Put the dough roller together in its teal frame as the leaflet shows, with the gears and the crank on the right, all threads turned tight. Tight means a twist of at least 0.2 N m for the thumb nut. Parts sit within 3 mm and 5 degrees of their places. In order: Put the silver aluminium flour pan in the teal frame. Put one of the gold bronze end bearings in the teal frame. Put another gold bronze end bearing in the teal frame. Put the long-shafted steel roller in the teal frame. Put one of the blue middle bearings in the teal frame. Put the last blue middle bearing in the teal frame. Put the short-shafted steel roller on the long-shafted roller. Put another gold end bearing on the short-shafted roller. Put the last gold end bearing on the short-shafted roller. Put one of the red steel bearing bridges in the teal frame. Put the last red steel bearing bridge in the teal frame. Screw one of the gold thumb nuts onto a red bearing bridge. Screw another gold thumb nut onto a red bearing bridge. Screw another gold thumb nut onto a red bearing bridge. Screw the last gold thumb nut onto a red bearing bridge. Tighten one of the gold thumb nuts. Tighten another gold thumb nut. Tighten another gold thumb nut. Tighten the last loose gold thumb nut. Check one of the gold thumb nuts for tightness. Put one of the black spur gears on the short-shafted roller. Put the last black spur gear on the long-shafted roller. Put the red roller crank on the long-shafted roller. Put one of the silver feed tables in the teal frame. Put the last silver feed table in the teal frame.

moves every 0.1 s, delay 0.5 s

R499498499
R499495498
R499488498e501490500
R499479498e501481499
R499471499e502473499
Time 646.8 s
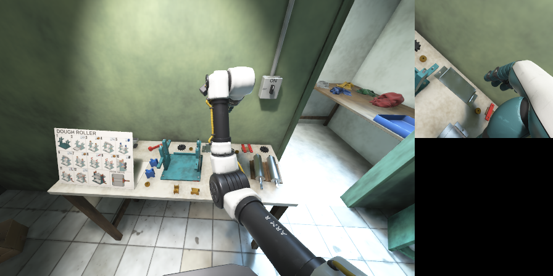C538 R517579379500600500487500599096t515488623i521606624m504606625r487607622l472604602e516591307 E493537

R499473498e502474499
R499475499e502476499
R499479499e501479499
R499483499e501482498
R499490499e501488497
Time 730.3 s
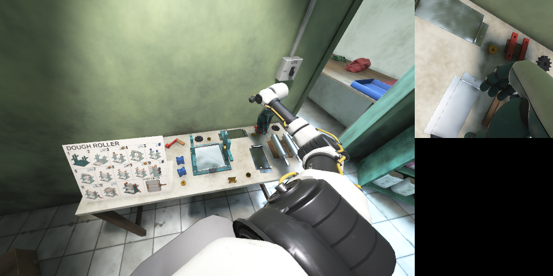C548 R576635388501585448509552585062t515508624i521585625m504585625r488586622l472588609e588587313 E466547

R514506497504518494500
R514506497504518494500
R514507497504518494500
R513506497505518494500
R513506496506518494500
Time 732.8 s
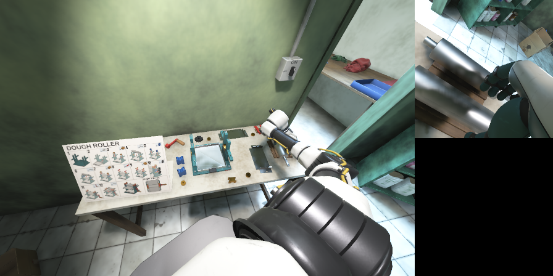C548 R610656385500600500600500506062t515508624i521585625m504585625r488586622l472588609e592595302 E466547

R499519499
R499511498
hold
hold
R499498498
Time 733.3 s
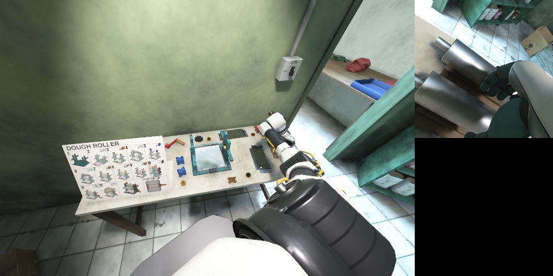C548 R614666391500600499600500505062t515508624i521585625m504585625r488586622l472588609e577603309 E466547

hold
Rt500512500i500487500m500488500r500488500l500486500
hold
Rt500511500i500488500m500488500r500488500l501487500
Rt500506500i500499500m500499500r500494500l501496500
Rt501511498i499495499m500498499r500498499
Rt502524495i499489498m500495498r500497499
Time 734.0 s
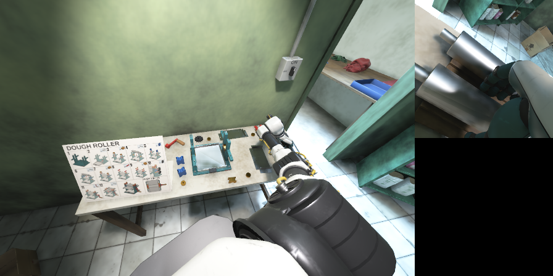C548 R614671391500600500600500505062t515508624i521585625m504585625r488586622l472588609e572605311 E466547

Rt503532490i499483496m500491497r500495499
Rt503531491r500495499
Rt503532490i499480495m500488497l500498500
hold
hold
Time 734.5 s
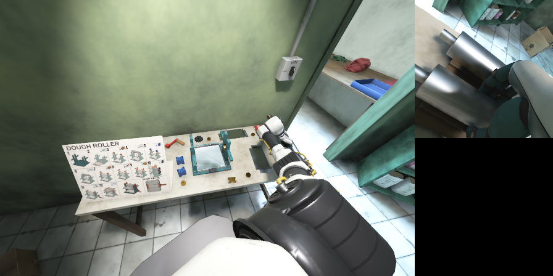C548 R614671391500600500600500505044t515517625i521576626m504576626r488575622l473573609e572605311 E466547

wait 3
R498497498
hold
hold
R499487498
R499476498
R500467499
R499464499500498500500t501533490i500480496m501489497l500498500
R495459500500495500500
R490456502499492500500
